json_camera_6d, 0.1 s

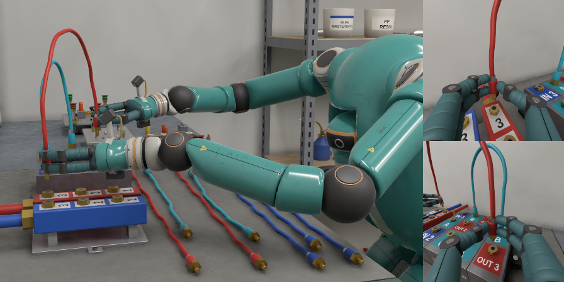R -266 -51 1400, -79 24 -56, -61 -21 76, 8, tips 0 -14 144, 12 11 146, -12 11 146. L -292 34 1066, -99 7 12, 11 -11 99, 9, tips 0 12 143, 12 -14 146, -12 -13 146. Base. Camera 395, 0 -98 -20
{"right": {"position": [-0.266, -0.051, 1.400], "rotation": [-0.070, -0.947, -0.314, -0.611, -0.209, 0.764], "gripper": 0.008, "thumb": [0.000, -0.014, 0.144], "index": [0.012, 0.011, 0.146], "middle": [-0.012, 0.011, 0.146]}, "left": {"position": [-0.292, 0.034, 1.066], "rotation": [-0.079, -0.991, -0.105, 0.108, -0.113, 0.988], "gripper": 0.009, "thumb": [0.000, 0.012, 0.143], "index": [0.012, -0.014, 0.146], "middle": [-0.012, -0.013, 0.146]}, "base": [0.000, 0.000, 0.000]}

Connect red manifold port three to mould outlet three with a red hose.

{"right": {"position": [-0.263, -0.039, 1.405], "rotation": [-0.079, -0.938, -0.338, -0.611, -0.222, 0.760], "gripper": 0.000, "thumb": [0.000, 0.008, 0.133], "index": [0.012, -0.007, 0.137], "middle": [-0.012, -0.009, 0.137]}, "left": {"position": [-0.288, 0.047, 1.069], "rotation": [-0.101, -0.992, -0.075, 0.110, -0.086, 0.990], "gripper": 0.000, "thumb": [0.000, -0.007, 0.133], "index": [0.012, 0.003, 0.138], "middle": [-0.012, 0.005, 0.138]}, "base": [0.000, 0.000, 0.000]}
